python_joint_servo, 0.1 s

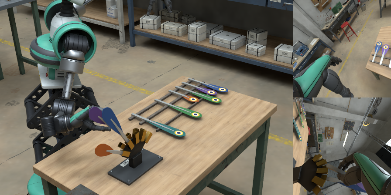R joints -11 20 110 91 111 -84 -112, 87 -717 195, 71 -64 -29, 64 42 64, 7, tips 15 36 124, 24 58 125, 6 58 125, -9 41 58, -21 38 54. L joints 119 25 -77 94 -105 97 -114, 528 17 351, 0 0 -100, -100 0 0, 96, tips 15 12 123, 21 -106 124, 4 -106 125, -13 -107 122, -28 -104 102. Torso joints 213. Base. Camera -138 -2014 1015, 24 85 -48, 95 -29 -4
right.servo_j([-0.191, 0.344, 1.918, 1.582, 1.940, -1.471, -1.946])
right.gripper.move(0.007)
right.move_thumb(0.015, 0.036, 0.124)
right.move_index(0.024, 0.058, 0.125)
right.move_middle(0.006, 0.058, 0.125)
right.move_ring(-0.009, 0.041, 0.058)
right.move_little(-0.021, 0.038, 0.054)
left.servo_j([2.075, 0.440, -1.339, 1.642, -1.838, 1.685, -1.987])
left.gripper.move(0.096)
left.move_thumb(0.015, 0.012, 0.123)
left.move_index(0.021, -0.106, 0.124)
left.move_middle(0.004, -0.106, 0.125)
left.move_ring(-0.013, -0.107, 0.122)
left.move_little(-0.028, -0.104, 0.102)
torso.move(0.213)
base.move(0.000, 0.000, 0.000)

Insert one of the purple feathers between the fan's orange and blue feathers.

right.servo_j([-0.207, 0.474, 1.969, 1.330, 1.966, -1.503, -2.092])
right.gripper.move(0.000)
right.move_thumb(0.016, 0.052, 0.118)
right.move_index(0.022, 0.050, 0.122)
right.move_middle(0.005, 0.051, 0.121)
right.move_ring(-0.009, 0.041, 0.057)
right.move_little(-0.020, 0.038, 0.054)
left.servo_j([2.075, 0.440, -1.339, 1.641, -1.838, 1.685, -1.987])
